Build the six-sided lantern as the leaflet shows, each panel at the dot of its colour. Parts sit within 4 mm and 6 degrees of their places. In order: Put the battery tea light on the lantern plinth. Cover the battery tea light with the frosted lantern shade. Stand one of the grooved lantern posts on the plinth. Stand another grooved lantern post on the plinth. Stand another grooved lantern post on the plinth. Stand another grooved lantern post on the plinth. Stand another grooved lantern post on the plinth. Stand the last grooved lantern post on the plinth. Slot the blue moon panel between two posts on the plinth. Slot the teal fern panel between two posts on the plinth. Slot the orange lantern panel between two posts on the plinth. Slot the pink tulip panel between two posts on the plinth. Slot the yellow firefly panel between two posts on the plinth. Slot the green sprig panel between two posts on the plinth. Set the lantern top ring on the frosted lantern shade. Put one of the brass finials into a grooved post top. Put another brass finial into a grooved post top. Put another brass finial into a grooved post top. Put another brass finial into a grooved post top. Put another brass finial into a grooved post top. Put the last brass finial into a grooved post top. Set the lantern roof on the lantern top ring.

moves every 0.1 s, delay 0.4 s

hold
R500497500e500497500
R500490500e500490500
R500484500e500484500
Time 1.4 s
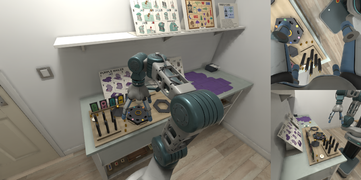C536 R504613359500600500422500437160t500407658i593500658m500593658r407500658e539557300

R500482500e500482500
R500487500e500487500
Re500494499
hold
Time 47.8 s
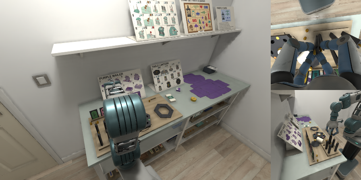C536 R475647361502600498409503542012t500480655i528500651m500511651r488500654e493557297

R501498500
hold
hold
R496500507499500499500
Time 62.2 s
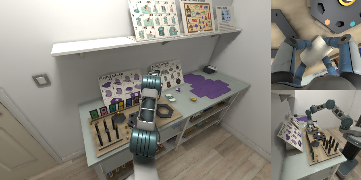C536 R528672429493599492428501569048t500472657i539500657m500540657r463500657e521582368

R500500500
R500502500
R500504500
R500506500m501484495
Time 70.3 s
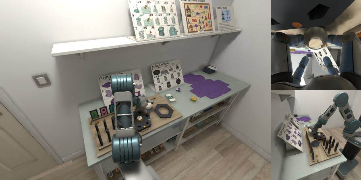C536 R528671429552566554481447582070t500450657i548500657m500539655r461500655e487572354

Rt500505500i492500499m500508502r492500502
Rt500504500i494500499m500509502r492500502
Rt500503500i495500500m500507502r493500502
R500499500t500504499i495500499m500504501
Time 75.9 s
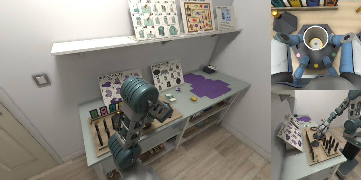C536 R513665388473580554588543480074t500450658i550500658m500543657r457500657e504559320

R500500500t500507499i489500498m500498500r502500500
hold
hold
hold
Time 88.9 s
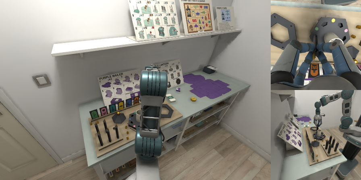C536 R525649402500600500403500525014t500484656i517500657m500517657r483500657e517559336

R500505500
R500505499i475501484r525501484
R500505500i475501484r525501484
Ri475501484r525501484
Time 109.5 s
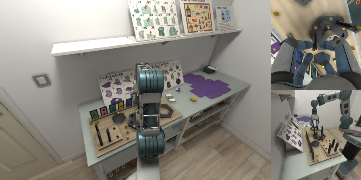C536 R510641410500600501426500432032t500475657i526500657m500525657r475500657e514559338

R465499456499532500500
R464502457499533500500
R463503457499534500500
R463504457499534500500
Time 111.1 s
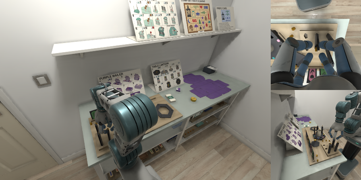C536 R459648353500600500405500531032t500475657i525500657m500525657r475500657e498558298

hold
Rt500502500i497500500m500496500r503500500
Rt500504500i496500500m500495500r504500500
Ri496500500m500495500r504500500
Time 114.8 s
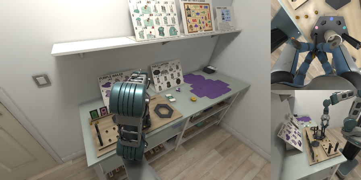C536 R509644378500600500574500567014t500482656i516500656m500516657r483500657e496556311

hold
R499501500
R499503500500499500500
R499505500
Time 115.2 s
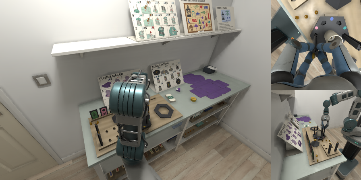C536 R509645378500600500574500567014t500482656i516500656m500516657r483500657e496556311

R499505501500499500500
R499505501
R500505500
R500505500
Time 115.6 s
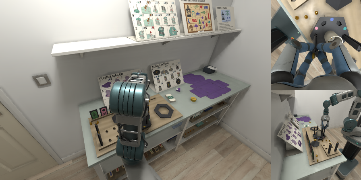C536 R508646378500600500574500568014t500482656i516500656m500516657r483500657e496556312

R500505500
R500505500
R500505500
R500505500
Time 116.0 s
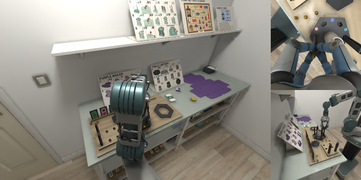C536 R508648379500600500573500568014t500482656i516500656m500516657r483500657e496556313

R500505500
R500505500
R500505500
R500505500
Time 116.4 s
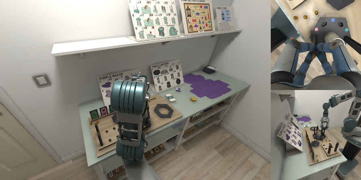C536 R508650378500600500573500568014t500482656i516500656m500516657r483500657e496556314

R500505500
hold
hold
R500500500
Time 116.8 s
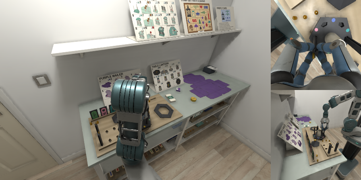C536 R508652379500600500573500568014t500482656i516500656m500516657r483500657e497556315

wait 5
R500501500t500508496i488499494m500487493r513499493
Rt500501500i499500500m500499500r500500499
Rt500498500i502500500m500502500r498500500
R500499500t500496500i504500500m500504500r496500500
R500491500t500495500i504500500m500504500r496500500
R499481500
R497472498500501500500t500498500i503500500m500505500r497500500
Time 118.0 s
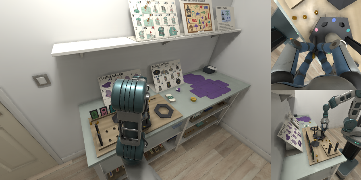C536 R508653379500600500573500568016t500482656i517500657m500517657r482500657e497556315

R494467496500504500500t500499500i503500500
R487469493500508500500r498500501
R478474489500513500500t500499501
R466482485499518500500m500501500
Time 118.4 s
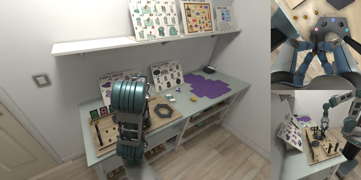C536 R508648378500600500573500568025t500477657i521500657m500521658r478500657e496556311

R456490484499521500500i501500500
R451497486500523500500
R449501488500524500500
R449503490500524500500
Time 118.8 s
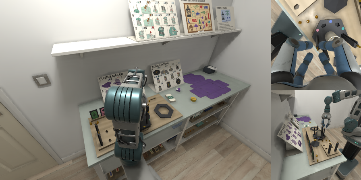C536 R501635375500600501582500557030t500476657i524500657m500524657r475500658e491556303

R448505492500524500500
R448507494500524501500
R449508494500524501500
R449510493500524501500
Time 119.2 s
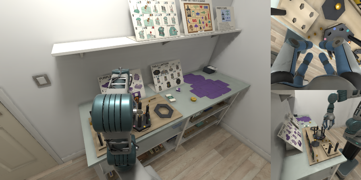C536 R483634370501600500595499530030t500475658i525500657m500525658r475500658e486556299

R450512492500522501500
R455517491500516501500
R462521492501510501500
R475524494501505500500
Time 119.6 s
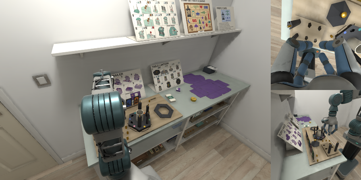C536 R461637367501600500600499495030t500475658i525500657m500525658r475500658e480556299

R487526496
R496524499
R499518500
R500510500
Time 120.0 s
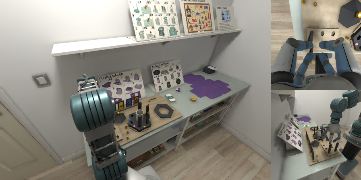C536 R440645363500600500595500470030t500475658i525500657m500525658r475500658e471557303

hold
hold
hold
Rt500505500i496500501m500495500r506500500
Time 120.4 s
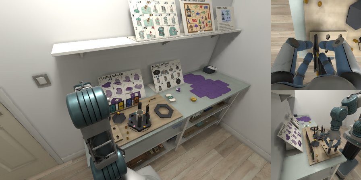C536 R438654363501600500595499469030t500475658i525500657m500525658r475500658e469557306

hold
Rt500505500i496500500m500495500r506500500
Rt500506500i494500500m500495500r506500500
Rt500505500i494500500m500495500r506500500
Rt500503500m500495500r506500500
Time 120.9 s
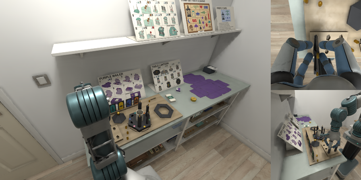C536 R438654363500600500595500469027t500478658i523500658m500523658r477500658e469557306

Rt500504497i494500496m500493496r507500496
Rt500511493i483500490m500483490r517500490
Rt500517490i474500484m500475484r526500483
Rt500517490i473500484m500474484r527500483
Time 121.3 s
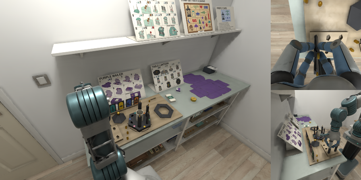C536 R438654363500600500595500469018t500482658i519500658m500519658r482500658e469557306

R500495500i474500484
R500486500t500516491r525500484
R502477501500499500500
R505471503500497501500
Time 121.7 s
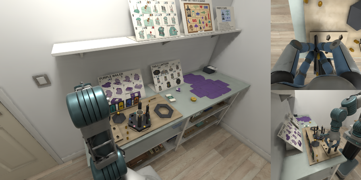C536 R438654363500600500595500469015t500484657i518500657m500517657r484500657e469557306

R513469509500488500500
R524467518500475500500
R532469524499464500500
R537474528499459500500
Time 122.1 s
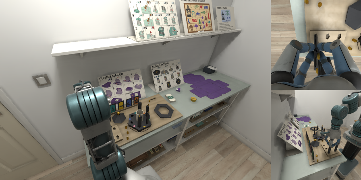C536 R438647363500600500595500470014t500484656i518500657m500517657r484500657e471556303

R539479530499457500500
R540483531500455500500
R541488531500455500500
R542493532500455500500
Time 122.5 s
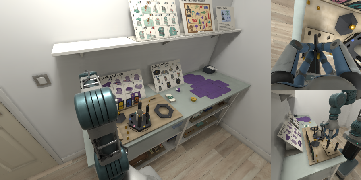C536 R447635369500600501600500502014t500484656i518500657m500517657r484500657e476556304

R542499532500455499500
R542504533500456500500
R542510531500456500500
R541516530500455500500
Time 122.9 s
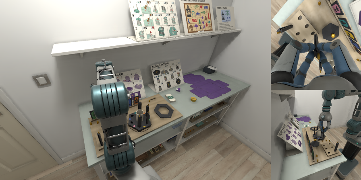C536 R464628382499600500578500562014t500484656i518500657m500517657r484500657e483556312

R536522526501461500500
R529528521501471500500
R519529513500483500500
R508525507500492500500
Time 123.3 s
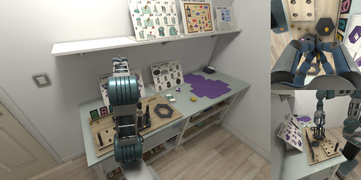C536 R484630397500600500516500599014t500484656i518500657m500517657r484500657e494557327

R502517502
hold
R500501499
Rt500515492r526500483
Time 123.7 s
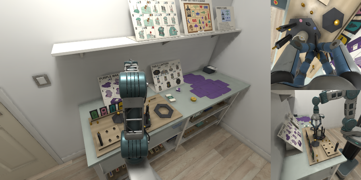C536 R495640404500600499481501598014t500484656i518500657m500517657r484500657e498559334

hold
R500501500
R500503500
R499505500
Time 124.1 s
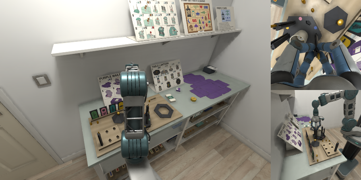C536 R496645405500600499478500598014t500484656i518500657m500517657r484500657e499559336

R499505500
R499505500
R500505500
R500505500
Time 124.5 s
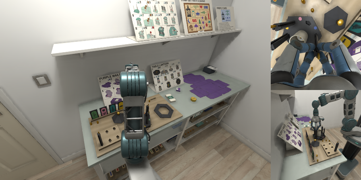C536 R495646405500600500479500598014t500484656i518500657m500517657r485500657e499559336

R500505500
R500505500
R500506499
R500500500
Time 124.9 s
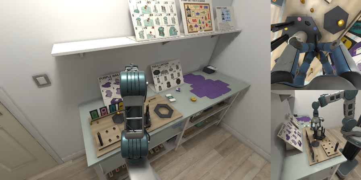C536 R495648405500600500479500598014t500484656i518500657m500517657r485500657e498559337

hold
hold
hold
hold
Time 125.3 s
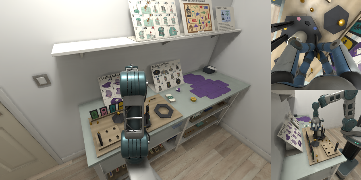C536 R495649405500600500479500598014t500484656i518500657m500517657r484500657e498560337

hold
R500495499
R500491499
hold
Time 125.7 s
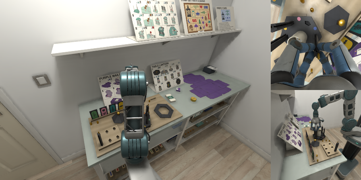C536 R495648405500600500479500598014t500484656i518500657m500517657r484500657e498560337

hold
hold
R500500501t500514493i473500483m501474484
R500502501501499500500
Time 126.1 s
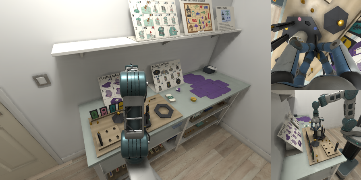C536 R495646405500600500479500598014t500484656i518500657m500517657r484500657e498559336

R501504502
R501505501500499500500
R501505501
R500505500
R500505500
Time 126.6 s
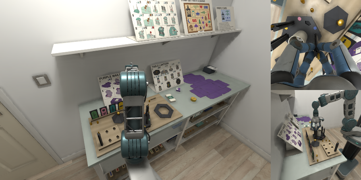C536 R495647405500600500478500598014t500484657i518500657m500517657r484500657e499559336

R500505500
R500505500
R500505500
R500505500m501475484
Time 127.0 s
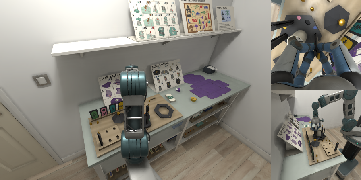C536 R496649405500600500477500597014t500484657i518500657m500517657r484500657e499560337

R500505500m501474484
R500505500m501474484
R500505500m501474484
R500504500m501475484
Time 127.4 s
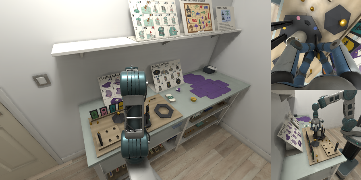C536 R496651405500600500477500597014t500484657i518500657m500517657r484500657e499560338

R500503500m501475484
R500500500m501475484
Rm501475484
Rm501475484
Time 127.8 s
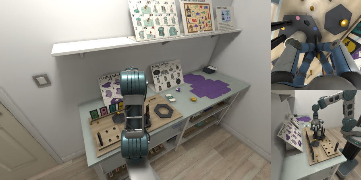C536 R496653405500600500477500597014t500484657i518500657m500517657r484500657e498560339

Rm501475484
Rm501475484
Rm501475484
Rt500512494i477500486m501478487r522500486
Rt500505498i490500495m501490495r510500495
R500501500t500499500i501500500m500501500r499500500
Rt500497500i503500500m500503500r497500500
R500500500t500495500i504500500m500504500r495500500
R500493501t500493500i506500500m500506500r492500500
R500483500t500494500
R498477497i503500500
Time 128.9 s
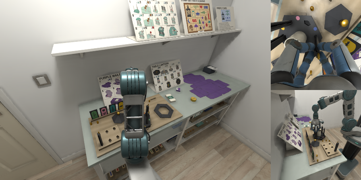C536 R496653405500600500477500597018t500482657i520500657m500519657r482500657e498560339

R495474494r498500500
R487478486500497500500t500500501
R478483476500493500500
R471488467500487500500
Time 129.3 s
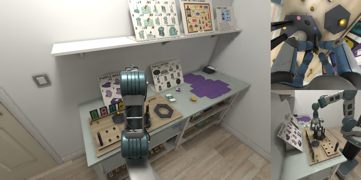C536 R495647405500600500477500597030t500475657i525500657m500524657r475500657e499559336

R469491461499480499500
R468493459499476499500
R468494459499476500500
R468495458499476500500
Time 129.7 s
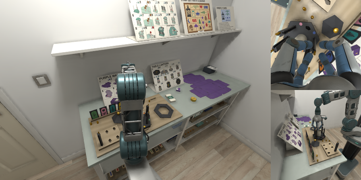C536 R487640396500600501467499595031t500475658i525500657m500525657r475500657e496557326

R468495458499475500500
R467497458499475500500
R467500458499476500500
R468505459499476500500
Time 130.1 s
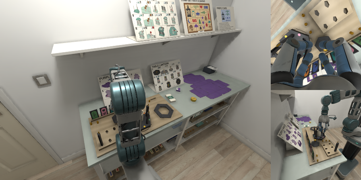C536 R475637381500600501440500580031t500475658i525500657m500525657r475500657e494556314

R468509460499477501500
R469516464499481501500
R473522468499487500500
R481526478500493500500
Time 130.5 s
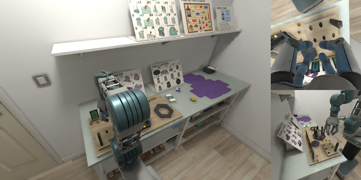C536 R459637360501600501413500550031t500475658i525500657m500525657r475500657e495557300

R489527488
R496524495
R499519499
R500511500
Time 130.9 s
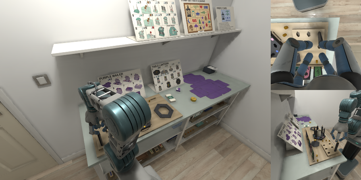C536 R448646347501600500405501531031t500475658i525500657m500525657r475500657e494557297

R500504500
hold
R500500500
Rt500504500i497500500m500497500r504500500
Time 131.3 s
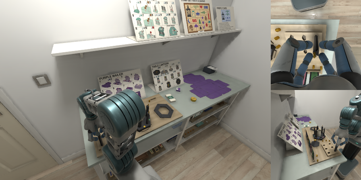C536 R447654346501600500405500530031t500475658i525500657m500525657r475500657e491557299

Rt500506500i495500500m500496500r505500500
Rm500496500r505500500
Rt500506500i495500500m500496500r505500500
Rt500506500i495500500m500496500r505500500
Rt500506500i495500500m500496500r505500500
Rt500501499i498500500m500501500r505500500
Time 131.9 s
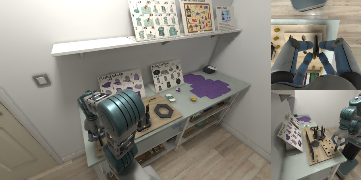C536 R446654346500600500405500531024t500479658i522500657m500522657r478500658e491556300

Rt500506497i492500496m500491496r508500496
Rt500513493i482500490m500481490r518500490
Rt500519489i473500483m500472483r526500483
Rt500517490
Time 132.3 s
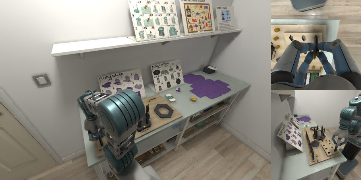C536 R446654346500600500405500531017t500484659i519500658m500520658r482500658e491556299

R500493500
R500484500
R502474501500503500500
R504468503499508500500
